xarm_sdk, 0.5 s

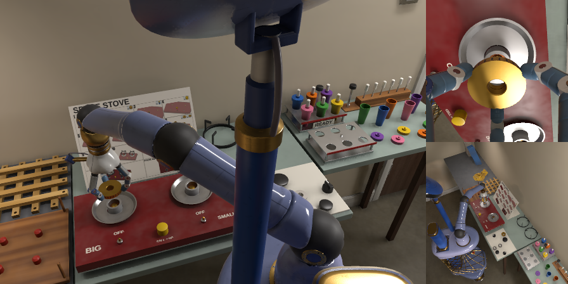R 354 525 151, 0 0 -100, 89 -46 0, 62, tips 0 -39 146, 33 19 146, -34 20 146. Base. Camera -416 198 948, 78 2 -63, 2 -100 -1
arm.set_servo_cartesian([354.1, 525.3, 150.7, -179.8, 0.3, 62.9])
arm.set_gripper_position(371)
arm.move_thumb(0.0, -39.3, 146.5)
arm.move_index(33.4, 19.3, 146.2)
arm.move_middle(-33.6, 19.8, 146.3)
base.move(0.0, 0.0, 0.0)

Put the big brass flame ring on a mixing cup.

arm.set_servo_cartesian([354.0, 525.1, 101.7, -179.8, 0.2, 62.9])
arm.set_gripper_position(284)
arm.move_thumb(0.0, -28.6, 143.9)
arm.move_index(20.4, 10.3, 142.2)
arm.move_middle(-20.6, 10.8, 142.3)
